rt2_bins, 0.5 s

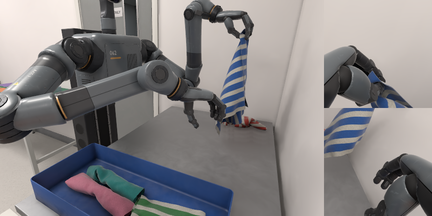R 528 -95 1046, 24 25 -94, 64 69 35, 49, tips 16 14 124, 27 79 124, 6 80 125, -16 80 121. L 571 183 1294, 47 1 -88, -88 -2 -47, 0, tips 18 -47 120, 24 -58 124, 6 -56 124, -13 -53 121. Base. Camera 671 -608 1260, -48 82 -32, 86 50 0

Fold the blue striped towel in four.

0 128 128 128 128 128 128 125 128 128 128 128 128 128 128 128 128 128 128 128 128 128 128 128 128 128 255 128 128 128 128 128 128 128 128 128 128 128 128 128 128 128
